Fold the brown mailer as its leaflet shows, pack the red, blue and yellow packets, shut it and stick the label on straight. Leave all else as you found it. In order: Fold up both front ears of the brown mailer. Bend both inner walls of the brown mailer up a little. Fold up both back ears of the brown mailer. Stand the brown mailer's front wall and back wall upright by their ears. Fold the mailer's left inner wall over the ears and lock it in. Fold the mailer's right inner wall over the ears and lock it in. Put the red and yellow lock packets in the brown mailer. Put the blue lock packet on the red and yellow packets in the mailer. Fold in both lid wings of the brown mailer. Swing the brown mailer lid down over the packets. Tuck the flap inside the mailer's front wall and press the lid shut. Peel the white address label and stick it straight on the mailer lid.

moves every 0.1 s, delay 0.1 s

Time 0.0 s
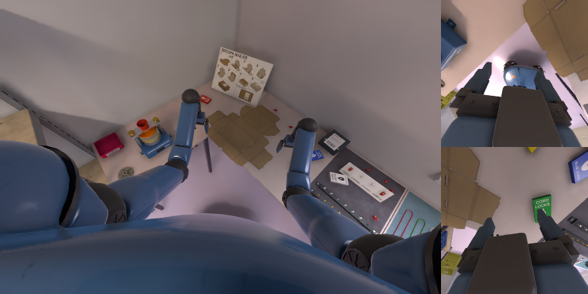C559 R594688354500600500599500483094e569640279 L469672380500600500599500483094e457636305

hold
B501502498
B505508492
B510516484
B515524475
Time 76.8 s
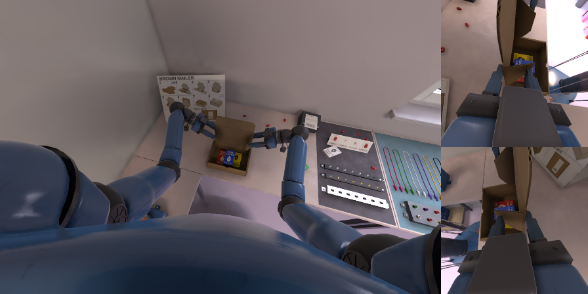C559 R540669361421557522525498597046e565644272 L496668373579558480474501403046e449637305

R499500500500500500461 L500500500500499500462
hold
hold
R500500500
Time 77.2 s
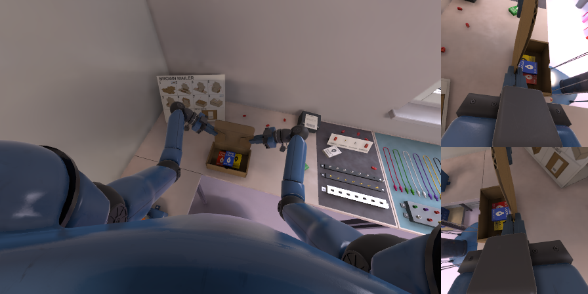C559 R540669361421557522526498597005e565644272 L496668373579557480475502403005e449637305

hold
hold
L500500500500499500540
L500500500500499500540
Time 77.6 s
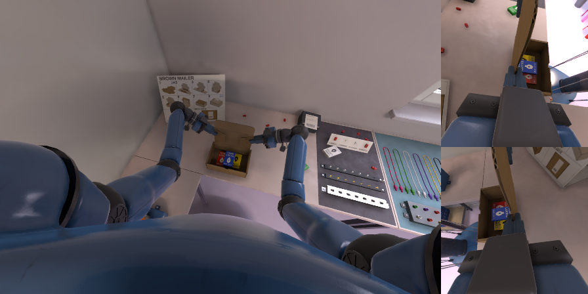C559 R540668361421557521525498597004e565644272 L496668373579557479473501404004e449637305

L500500500500498500540
L500500500500498500540
L501500500500499500528
L501499500
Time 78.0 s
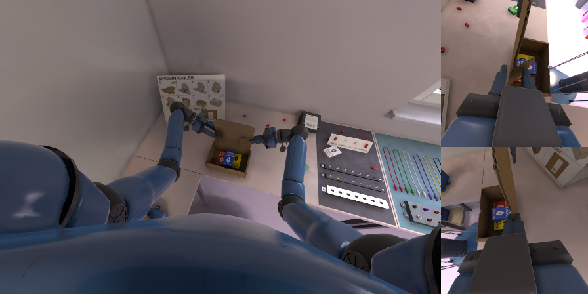C559 R540668361421557522526498597004e565644272 L496669373579558480474501403040e449637305

hold
hold
L497498500
L487491502501500500500
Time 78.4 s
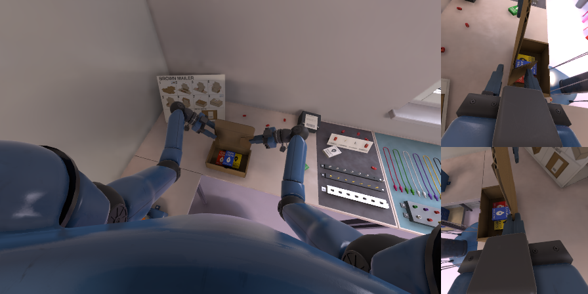C559 R540668361421557522526498597004e565644272 L496668373579558480474501403047e449637305

L476483503502499500500
L467477500504498501500
R499500498502500500500 L465476493508497503500
R497500494508499498500 L471480484513495506500
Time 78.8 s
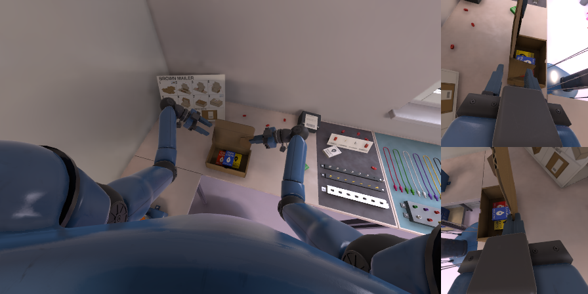C559 R540668361421557522525498597004e565644272 L484660373579560485477506403047e446637304

R495501490513499497500 L478484476517492509500
R495502486515498496500 L485484470519491513500
R496503485516498495500 L491484467519491516500
R496504486517498495500 L500486468517492519500
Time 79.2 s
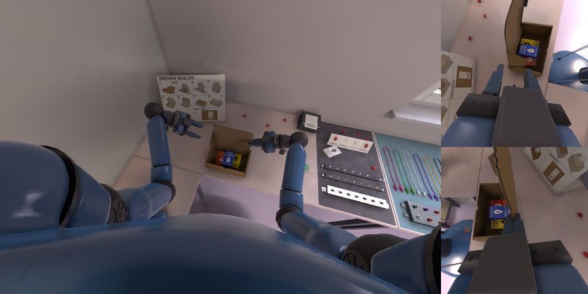C559 R538669357424556531523478595004e563647264 L475653362568572511486528405047e445645288

R496506486517497495500 L508488470515492522500
R496507486517497495500 L521489474512493521500
R497508487517498495500 L532491479509495517500
R497509487517499494500 L541493483506497514500
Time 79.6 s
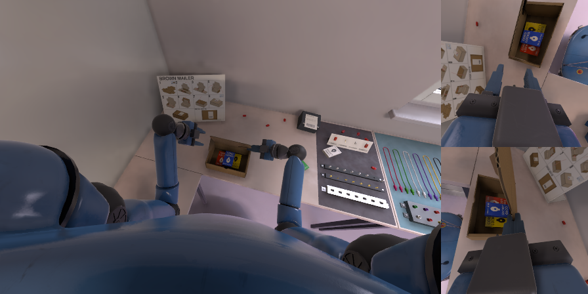C559 R537671351427552544518453586004e559650251 L481648350541584534485544411047e450650270

R498510488517499494500 L545496486505497512500
R498511489517500495500 L547497488505497511500
R498512489516500496500 L547497488505497511500
R499509493511500497500 L547501489505497510500
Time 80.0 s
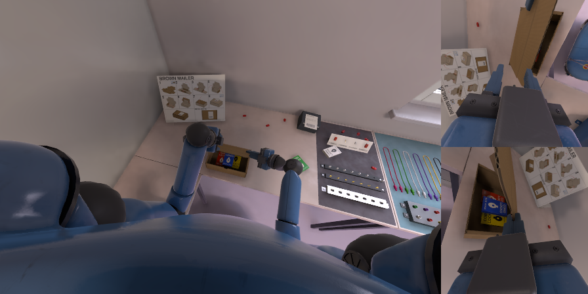C559 R535675346430544556513430571004e555651237 L501646344523587543481548414047e456650269

R500504497 L545509490504498508500
L537517494502499505500
L527522497
L513521494499500500500
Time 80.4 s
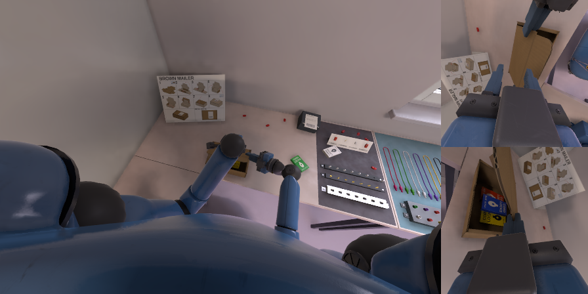C559 R535676344431542559512425566004e554651233 L518651340512587548478550416047e463649270

L501519489497500500500
L497519488495501501500
L497521491494501501500
L499523496494500501503
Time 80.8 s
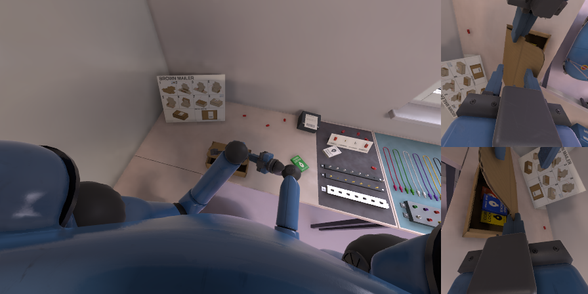C559 R535677344431542559511425566004e554651233 L520659336511589544477545414046e462649267

L499525500493500502503
L500524504492500502500
L501523508491500502500
L502520510490500503500
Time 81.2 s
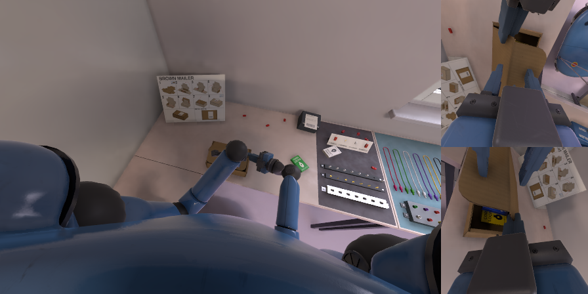C559 R535677344431542559511426566004e554651233 L520669336509594533476534409049e461649267

L503518513489500503500
L504515516489500503500
L504512518489500503500
R499501497503499500500 L502510511497500501500
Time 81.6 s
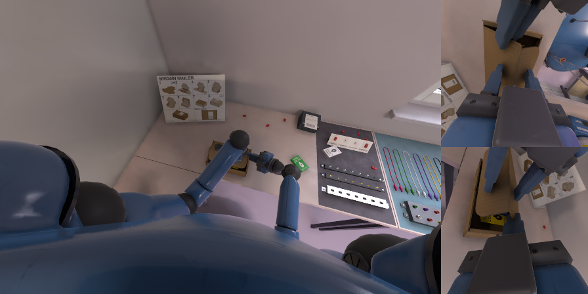C559 R535677345432542560511426566004e554651233 L521676341504599516475517405050e467647275

R498504495507499499500 L500510502507499498500
R497506493509499498500 L498510496512499497500
R497506492509499498500 L498510495514500496497
R498508492509499498500 L498511495514500496500
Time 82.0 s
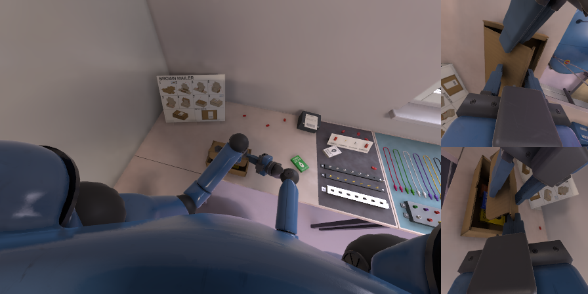C559 R535679343433538564509419558004e553650230 L521680342506597524476525406050e466648274

R498510493509499498500 L498512496513500497500
R498512493508500498500 L499512498512500497500
R498513494508500498500 L499512497511500497520
R499511495 L498509495505500498500
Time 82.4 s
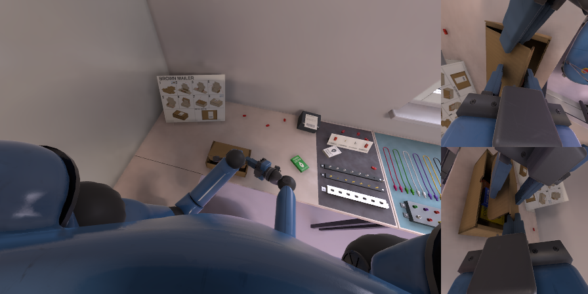C559 R534683341434530569506411545004e552650225 L521685340511590543477544413048e457650264

R499507497500500500500 L498505492497500500500
L497503490493500502500
R500504499497500501500 L498501491492500502500
L499500494494500501500
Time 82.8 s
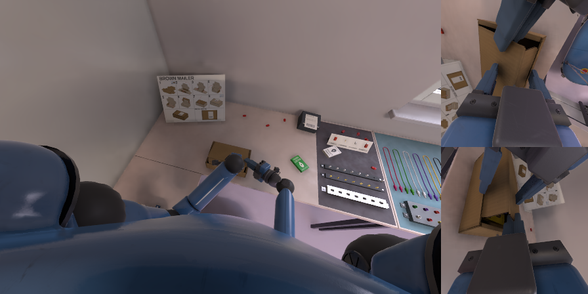C559 R534684340434528570504409541004e552650224 L520687336510591540477541412068e455651261

L499501497497500501500
R500503500
hold
R500503500497500501528
hold
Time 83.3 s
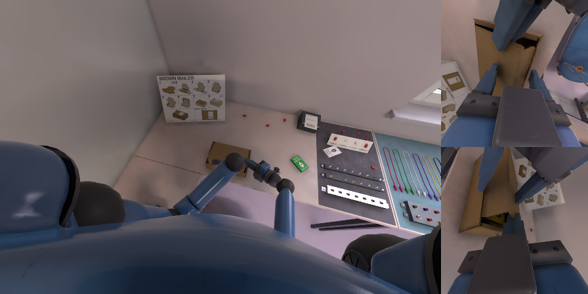C559 R534684340434528570504409541004e551650224 L520687335510592537477538411069e456650262

hold
hold
hold
hold
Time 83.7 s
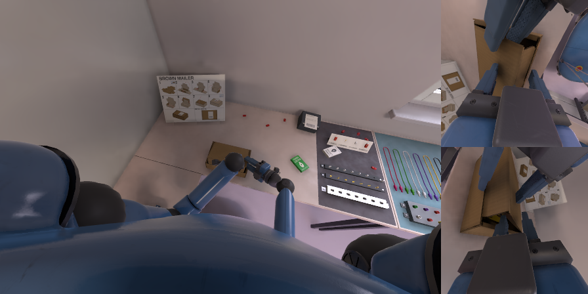C559 R534685340434529569505410543032e551650224 L519687335509592537477538411068e455650262

R500500499
R507496492
R517492484
R531489481500502499500
R544488484499505498500
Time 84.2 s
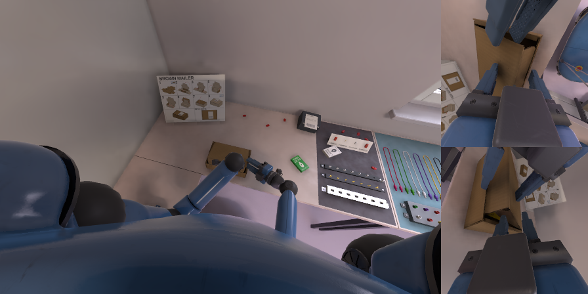C559 R538683336434529569505410543032e550649222 L519687335509593537477538411068e455650262

R551490503498510497500 L499504498494500501500
R554494524497514495500 L499509496489500503500
R555496536496516494500 L499512496489500503500
R555497538496516494500 L499513497491500502500
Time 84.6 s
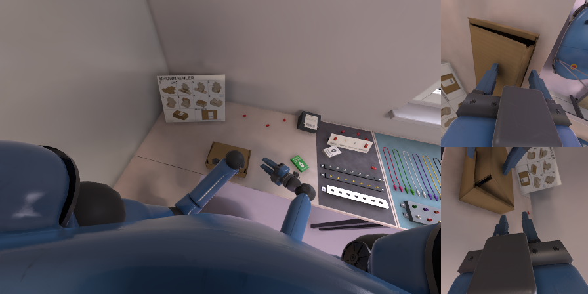C559 R559679337445534576506411544032e548650226 L519689334508595529476530408068e458650265

R555497538497517494500 L499513498494500501500
R555497537497517493496 L499513499497500501500
R554496537497517493500 L500509499
R554496537497517493500 L500502500
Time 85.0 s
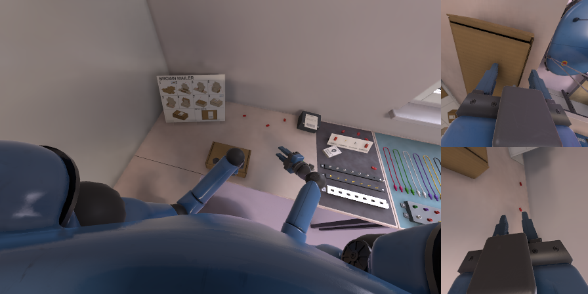C559 R582678353468542585510412547032e555651238 L519694333505598521475521406068e459650266

R554496537496517493500 L500490500
R554497536496517494500 L498477501
R555496535497517494500 L487470506501496499500
R555496535497517493500 L472470512502492497500
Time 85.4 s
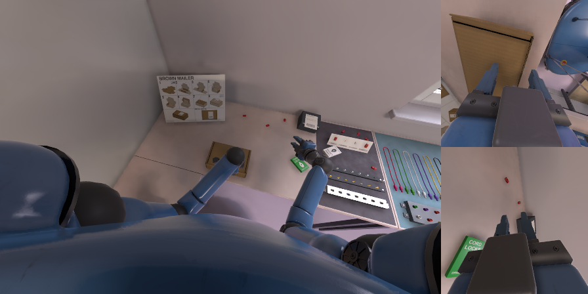C559 R606676369494549587513414549028e565649252 L518690333505598520475521405068e459650266

R553495535496517493500 L461476517503490495500
R551495534496516494500 L455483520504489495500
R543496528497514495500 L453487520504488495500
R534497522498511495500 L454488520504488496500
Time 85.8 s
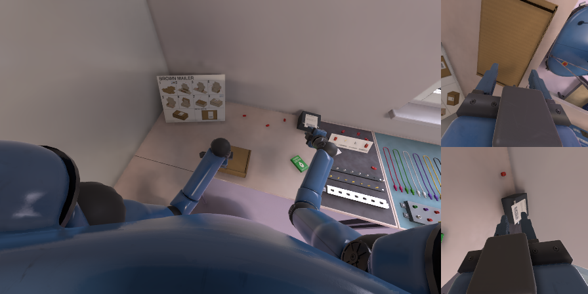C559 R630675384520552583517415549028e575644268 L503679340509596526490526404068e454650264

R520498513499507497500 L454487520505488496500
R508499504 L454487520505488495500
L453487520505488495500
L454488519504488496500
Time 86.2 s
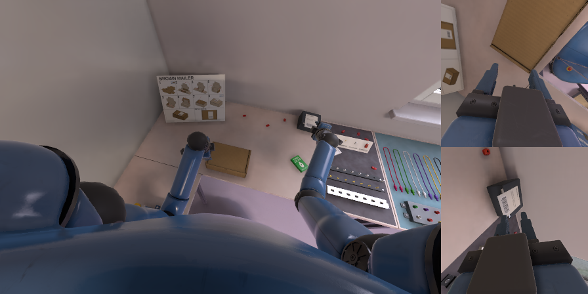C559 R640674390530553579519415549028e579639276 L482674349511594533510532406068e450651261

L459490517504489496500
L467491515503491497500
L481494509502495498500
hold
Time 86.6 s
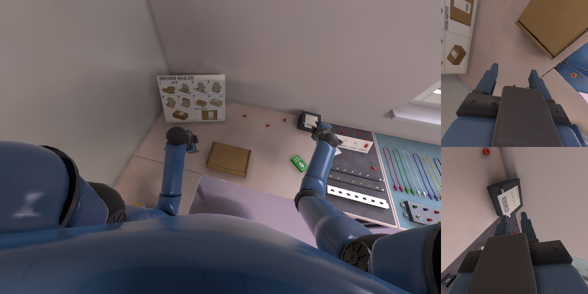C559 R640674390531553579519415549028e579639276 L465669356511591540527536411068e450651262

L499500500
L500500500
hold
hold
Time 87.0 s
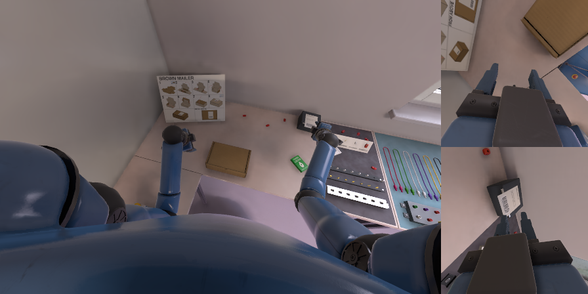C559 R640674390531553579519415549028e579639276 L463669358511591541528537411068e450651262

R500501501 L500501500
R500507500e500507500 L500507500e500507500
R500515500e500516500 L500515499e500516500
R500521500e500521500 L500521499e500521500
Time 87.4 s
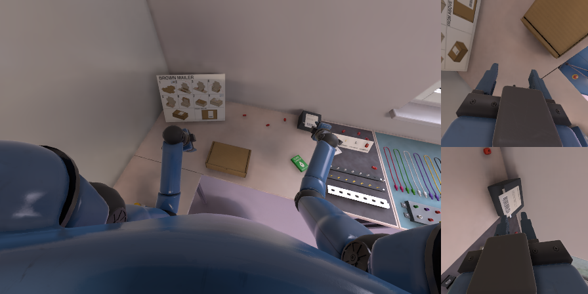C559 R640674390531553579519415549028e579638276 L463669358511591541528537411068e450650262

R500520500e500521500 L500520500e500521500
R500516500e500518500 L500516501e500518501
R500508500e500511500 L500508500e500510502
hold
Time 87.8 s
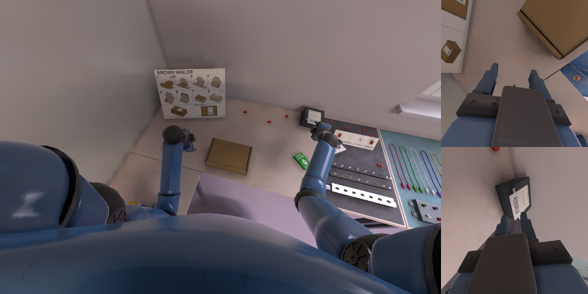C559 R640674390531553579519415549028e579638276 L463669357511591541528537411068e450650262

hold
hold
hold
R504508509
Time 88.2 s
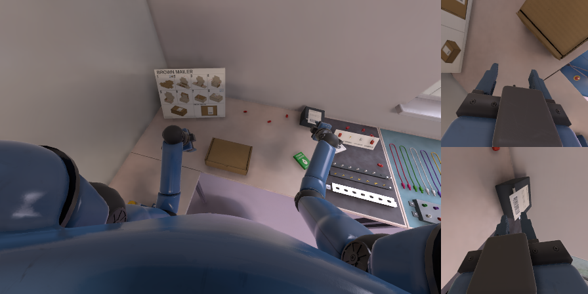C559 R640674390531553579519415549028e579639276 L463669357511591541528537411068e450651262

R509515518
R510516522
R509515520499500500500
R507511516
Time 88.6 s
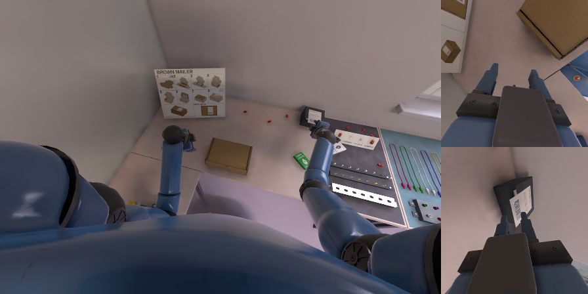C559 R643680398531553579519415549028e583634283 L463669357511591541528537411068e450651262

R504506510
R501503504
R500500501
hold
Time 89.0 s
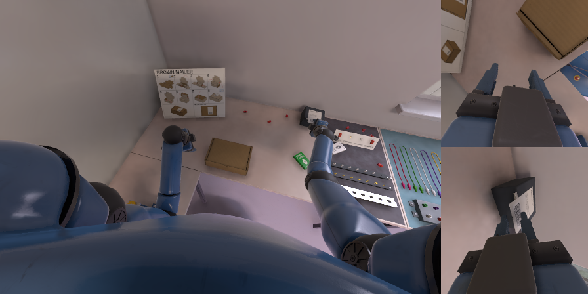C559 R645682402531553579519415550028e587628290 L463669357511591541528537411068e450651262

R500499500500500500472
R500500500
hold
hold
hold
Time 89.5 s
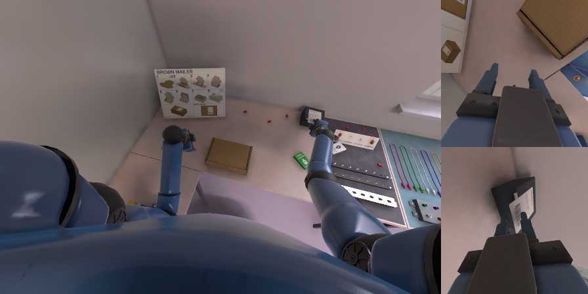C559 R645682402531553579519415550022e587628290 L463669357511591541528537411068e450651262

hold
R500503499
R499500497
R498493495
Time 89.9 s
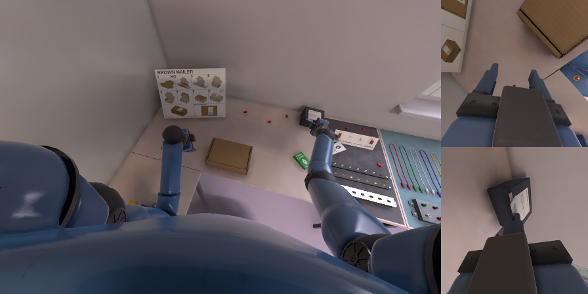C559 R646679403531551580518414548002e587628290 L463669358511590541528537411068e450651263

R497485492
R496476489
R496471490
R496475491
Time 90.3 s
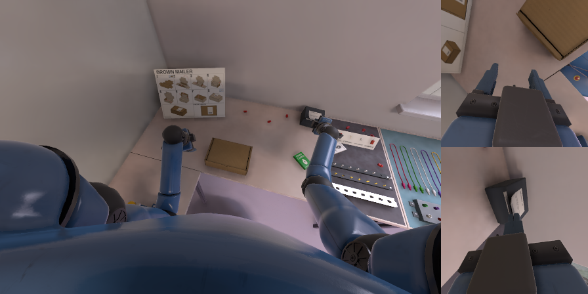C559 R644673399531553579519415549000e584632285 L463669357511591541528537411068e450651262

R498478493
R498481495
R499488497
hold
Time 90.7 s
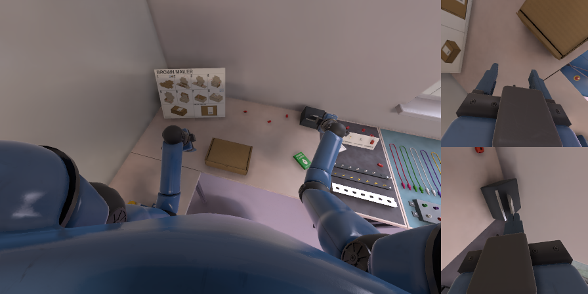C559 R643663396531553579519415550000e582635282 L463669357511591541528537411068e450651262

R500499499
hold
R497500499
R485500496
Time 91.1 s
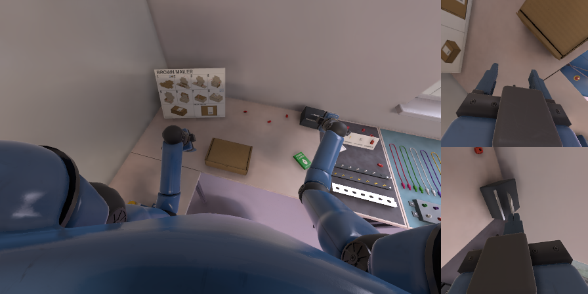C559 R643662396531553579519415550000e582635282 L463669357511591541528537411068e450651262

R470498492500499500500
R458498487
R452497485500499500500
R450498485500499500500
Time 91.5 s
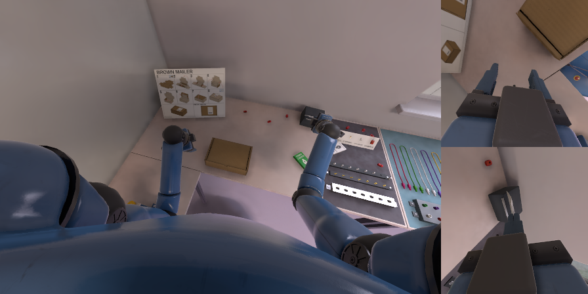C559 R631661392530553579519415550000e576640276 L463669357511591541528537411068e450651262

R450498485500498500500
R450498485
R450498486
R449498486501499500500
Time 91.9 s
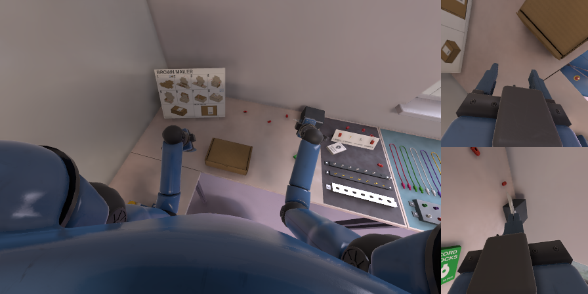C559 R609660385529554579518416551000e565646265 L463669357511591541528537411068e450651262

R449498485501498500500
R450498485500498500500
R450498485
R450498485500499500500
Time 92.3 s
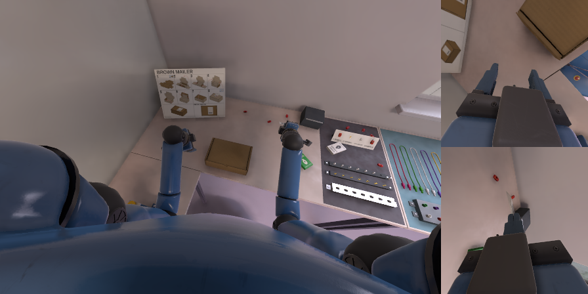C559 R587660379527553580517415550000e558649256 L463669357511591541528537411068e450651262

R450499485500498500500
R449499485
R449498485
R450497486500499501500
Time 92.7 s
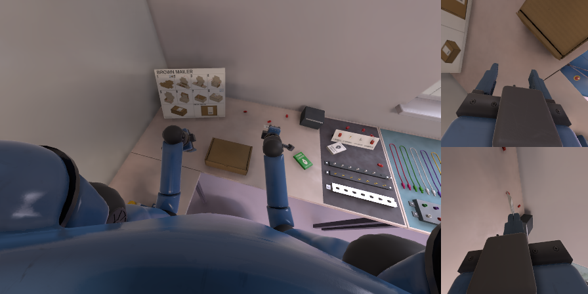C559 R564659372526553581516415551000e555650248 L463669357511591541528537411068e450651262

R450499485500498501500
R450499485500498500500
R450498485
R451498483500498500500
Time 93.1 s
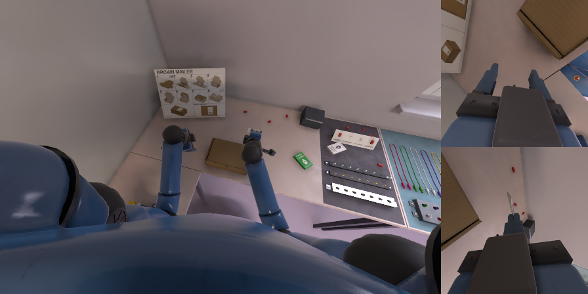C559 R542658365525553581515415551000e553651246 L463669357511591541528537411068e450651262

R453500480
R460502471
R468505464
R480511467
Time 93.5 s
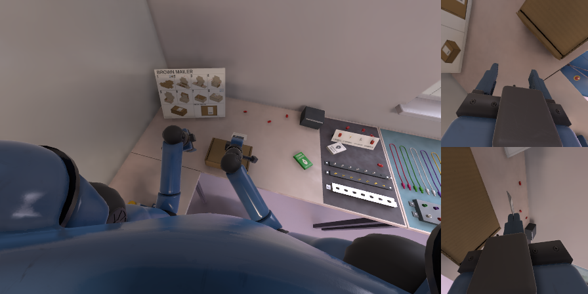C559 R522658356523553582514415551000e551651244 L463669357511591541528537411068e450651262

R491514475
R497510487
R500504496
hold
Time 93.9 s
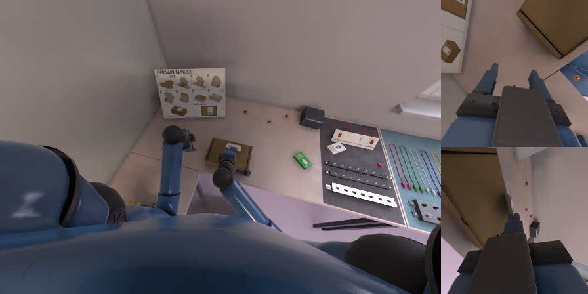C559 R516663345523553582514415551000e554651239 L463669357511591541528537411068e450651262

hold
hold
hold
R500499500
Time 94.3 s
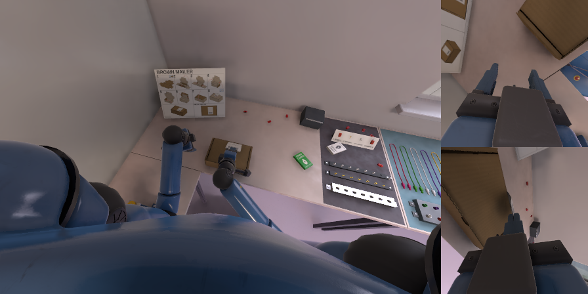C559 R516663345523553582514415551000e555651239 L463669357511591541528537411068e450651262

R500499499
hold
hold
hold
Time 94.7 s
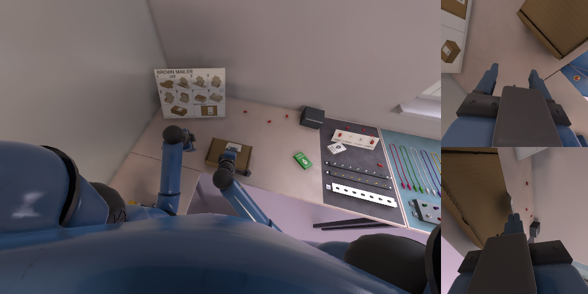C559 R516663345523553582514415551000e555651239 L463669357511591541528537411068e450651262

R500503497 L516501502496506498460
R500505494 L534502504492513494460
R500507493 L548502505490519492460
R500507493 L556503505488523490500
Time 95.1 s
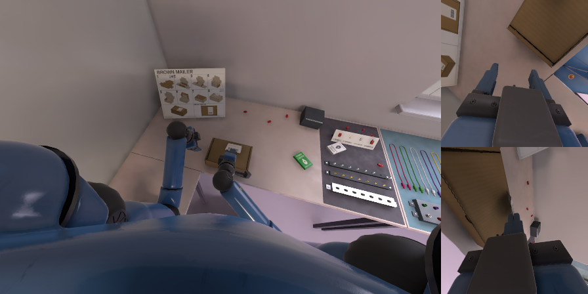C559 R516664343523553582514415551000e555651238 L473669359521593532518528406062e451650267

R499509493 L559503505486525489460
R498512492 L559502504486525489460
R498514492 L559501501488522490500
R498514492 L558502497491517492500
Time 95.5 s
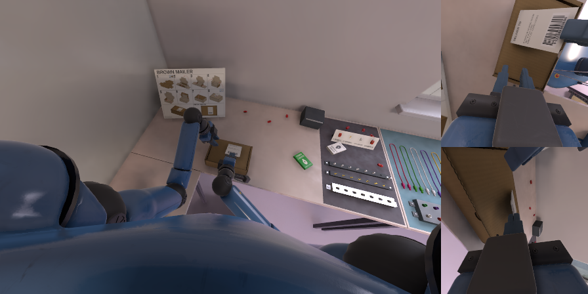C559 R515669339523553582514415551000e557651236 L499671360541591502485508401027e456646285

R498514493 L554505492495509495500
R498514494 L548508489
R499515495 L531516491
R499514496 L513521495
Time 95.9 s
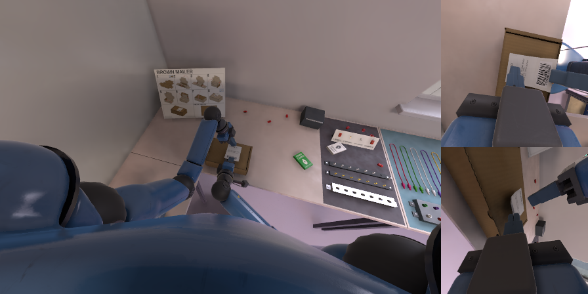C559 R514675337523553582514415551000e559651235 L521674357546588490474503404000e463643292

R499509498 L503520498
R499503499499500500514 L500514500500500500500
hold
L499505500
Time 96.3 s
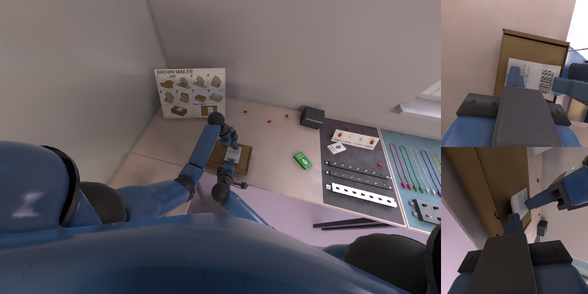C559 R515678336523553581514415551000e560651234 L523680356546588490474503404000e464643290

hold
hold
hold
R500499500
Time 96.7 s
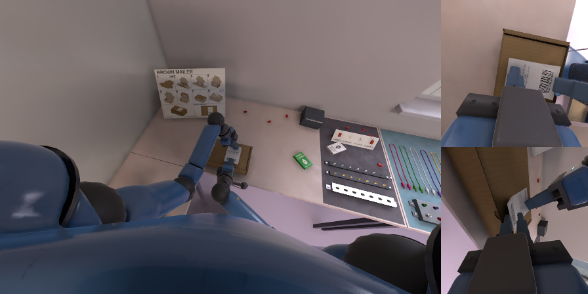C559 R514678336523553581514415551014e560651235 L523680357546588491474504404000e464643290

R499498496496500501500
R497497492492500503500
R496496490490500503500
R499496489490500503540
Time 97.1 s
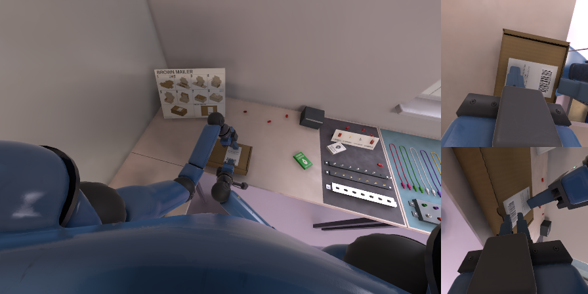C559 R514677333522560577516420558014e560651235 L523680357546588491474504404000e464643290

R509492488490500503540
R522487489490500503540 L500504500
R535483491490502504540 L499499500
R545482494490505506540 L499495497
